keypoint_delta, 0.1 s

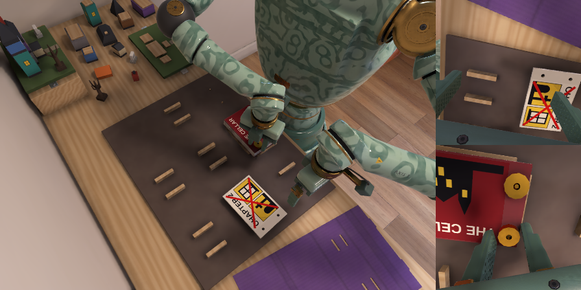R 116 769 457, 0 100 0, 85 0 -53, 32. L 222 687 283, -1 100 0, -81 0 -58, 110. Base. Camera 823, 0 86 51, 100 0 0

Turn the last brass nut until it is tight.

R500500500493500475509500523 L500500500 B500500500
